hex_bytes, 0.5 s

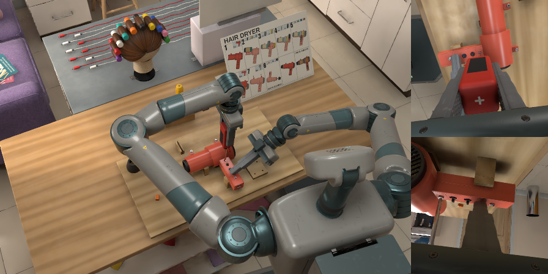R 109 1408 882, -74 58 -36, 44 0 -90, 0. L 78 1274 939, 0 100 0, -38 0 93, 42. Base. Camera 1502, 0 80 59, 100 0 0

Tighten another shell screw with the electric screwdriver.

800800800800800800FFF7ED8C964280480281DC04800800800
